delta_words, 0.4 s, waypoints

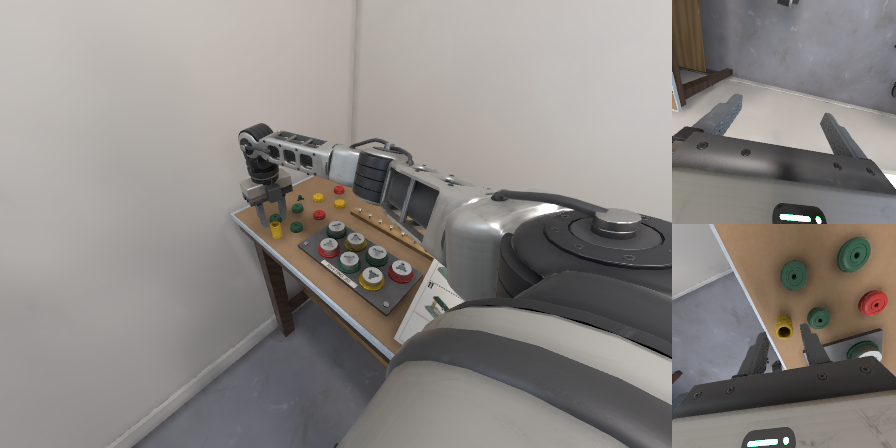R -166 417 520, 0 100 0, 79 0 62, 45. L -424 121 66, 0 100 0, -70 0 -72, 110. Base. Head -46 40. Camera 1264, 0 64 76, 100 0 0

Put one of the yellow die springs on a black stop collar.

R right 1 down 36 near 3 L right 0 B500500500 E500500
